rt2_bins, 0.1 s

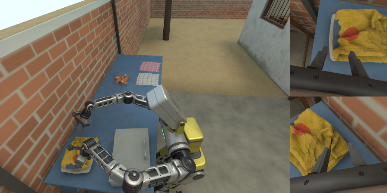R 703 -169 134, 54 41 -73, 71 -69 14, 44. L 634 60 141, 48 -12 -87, -32 -94 -5, 50. Base. Camera 298 552 1013, -10 -76 -65, -99 14 -1

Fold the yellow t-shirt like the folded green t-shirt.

0 128 128 128 128 128 128 153 125 126 131 130 129 121 139 128 128 128
